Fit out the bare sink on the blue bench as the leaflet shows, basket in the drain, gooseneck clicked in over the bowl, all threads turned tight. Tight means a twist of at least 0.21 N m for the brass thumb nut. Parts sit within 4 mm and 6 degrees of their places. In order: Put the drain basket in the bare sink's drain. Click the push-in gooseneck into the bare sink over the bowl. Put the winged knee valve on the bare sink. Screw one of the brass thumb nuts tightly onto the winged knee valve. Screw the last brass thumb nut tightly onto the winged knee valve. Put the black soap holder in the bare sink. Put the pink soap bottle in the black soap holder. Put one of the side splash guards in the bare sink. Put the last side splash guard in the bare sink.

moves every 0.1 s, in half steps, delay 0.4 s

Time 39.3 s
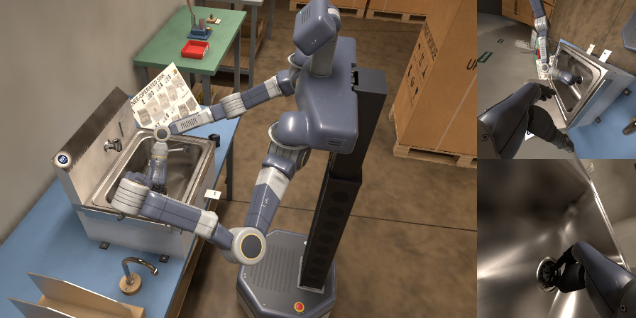C544 R425771484474597497513500401000t515536624i516558625m507544566r490541558l479540553e500708544 L428697411448584516470500405096t515512623i521394624m504394625r487393622l472396602e508692373

Rm500501500r499501499l500501499
Rt501507498i501494498
Rt500502499i500498499m499500500r500501500l501500500
Rt500499500i500501500m500499500r501499501l500499501
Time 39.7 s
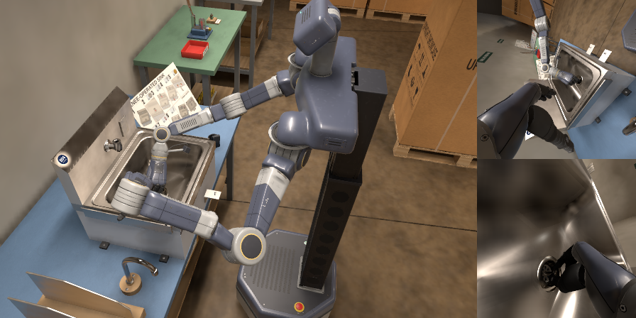C544 R424771484474597497513500401000t515536624i516558625m507544563r490542556l478541551e499708543 L428697411448584516470500405096t515512623i521394624m504394625r487393622l472396602e508692373

Rt500498500i500502500
Rt500497500i499503500
Rt500496500i499504500
Rt500493500i499505500m500501504r500499502l501499502
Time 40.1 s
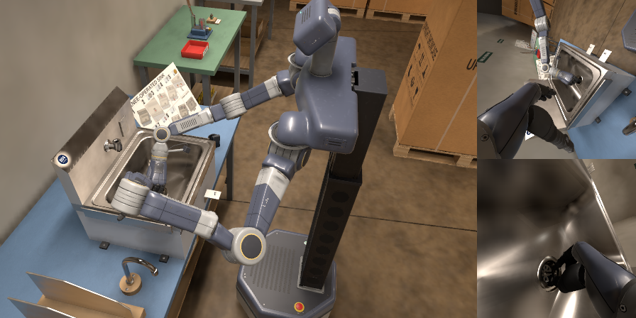C544 R424771484474597497513500401001t515535624i516559625m506545563r490543556l478541551e500708543 L428697411448584516470500405096t515512623i521394624m504394625r487393622l472396602e508692373

Rt500495500m500499504r499499506l501499505
Rm500499508l501499505
Rt500497500i500502500m499500505
Ri500502501m500500504r500500502l500500502
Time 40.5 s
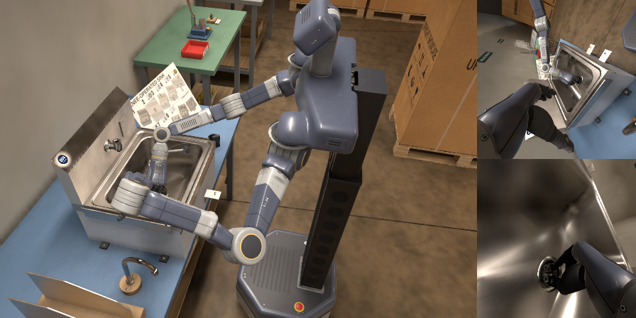C544 R424772484474597497513500401006t515532624i515563625m507544563r491541557l478541552e500708543 L428697411448584516470500405096t515512623i521394624m504394625r487393622l472396602e508692373

Ri500502501m500500502r500500502l500500502
R504496502m500500502r500500502
Rm500500502r500500502l500500502
R504496502m500500502r500500502
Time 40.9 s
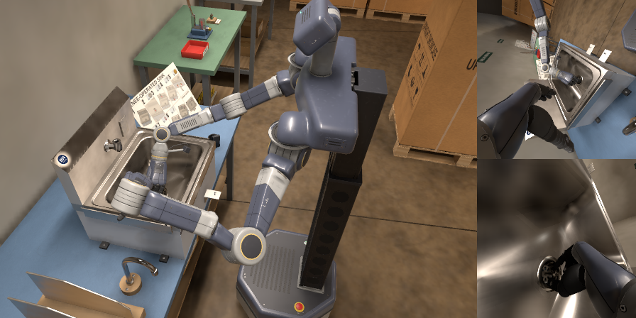C544 R424771484474597497513500401011t515528624i515566625m506543570r490540563l479539557e500708543 L428697411448584516470500405096t515512623i521394624m504394625r487393622l472396602e508692373

R504480502m500500502
R504464502
R505454503
R506456501
